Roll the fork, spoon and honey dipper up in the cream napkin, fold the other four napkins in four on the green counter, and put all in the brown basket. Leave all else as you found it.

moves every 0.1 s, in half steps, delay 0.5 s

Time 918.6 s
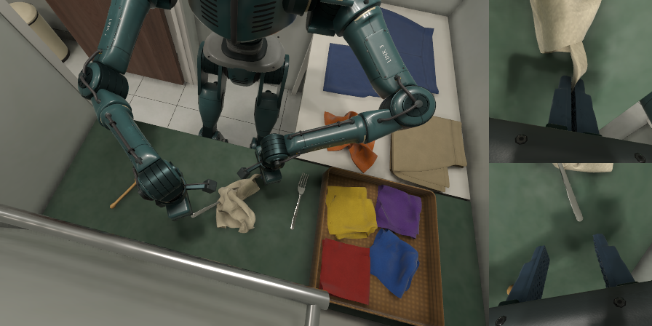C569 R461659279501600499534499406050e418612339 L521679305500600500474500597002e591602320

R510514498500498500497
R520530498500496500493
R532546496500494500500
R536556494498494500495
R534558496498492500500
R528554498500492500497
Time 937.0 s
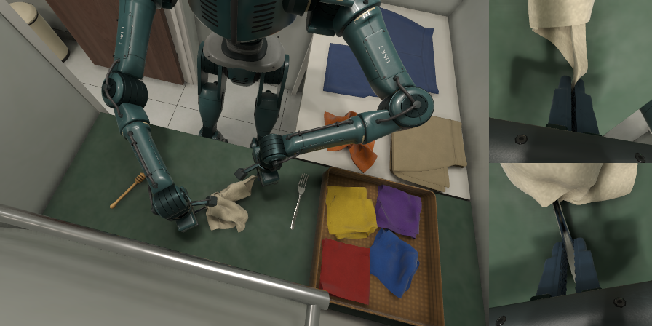C569 R463684274504600502540500408010e428620340 L518678303496600497474502597002e590602320

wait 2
R502500500498502504500 L506506504502500496510
R508498504498504504500 L508510504504500494528
R514494508498506504500 L506506504504500496500
R510490508498508506500 L510496506504500496529
R504478508498508504500 L520474508
R498466508500506500500 L526454506502502500518
R492454508500506498500 L528446504502504506500
R490450508500508500500 L524444500502504510506
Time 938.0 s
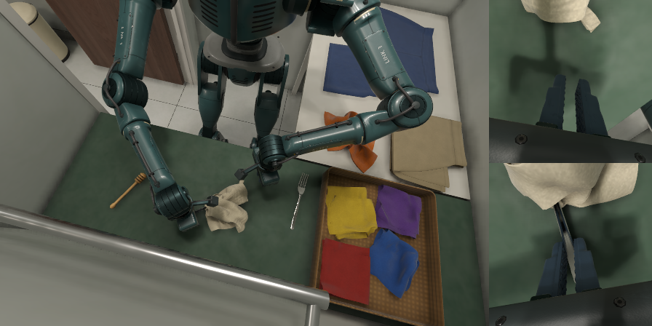C569 R464683275502600501538500407010e428620340 L519680303499600499474501597022e590603320

R488444510500508500500 L520444498504504512500
R486440512502508500500 L518444498504504512507
R484438512502508500500 L514446498504504512500
R484438512500508500500 L510446498504506512506
R484440514500510498500 L506446498502506512500
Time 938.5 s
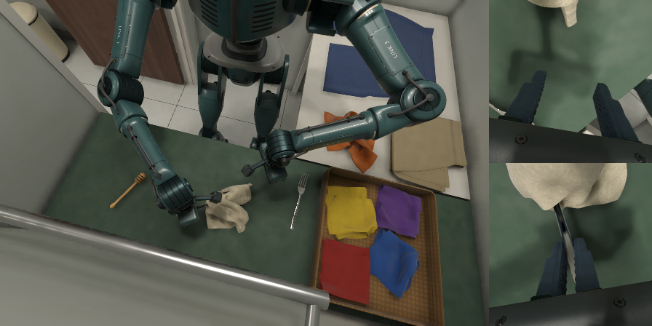C569 R463675277499600499531499405010e423618340 L525670305497600501476498597058e598597323

R482442514500510498500 L500448498500504512506e520476514
R480442512502510500500e474472500 L496450498500502514500
R480444512502510500500e468458498 L494452498500502516506
R480446514500510500500e462450500 L494452496498502518500
R480448514500510500500e462444502 L492452494498502518504
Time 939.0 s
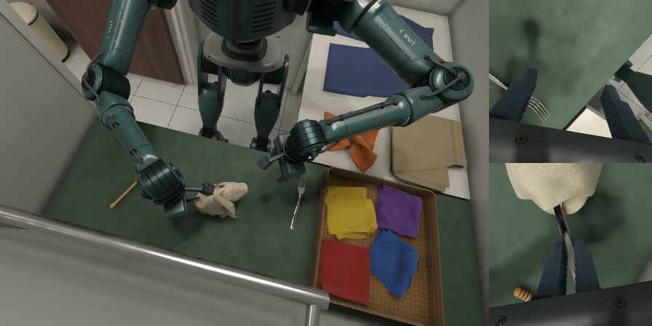C569 R459659280499600499524499403010e416614341 L529655304486599505481492598072e607591329

R478450514500508500500e468448502 L490458494498500516500
R480458512502508500500e474462506 L492466496498500512500
R486470510502506500500e482470504 L494474496498502510500
R490480506500504498500e484474504 L496482496
R494488502e492488502 L496490498500500504500
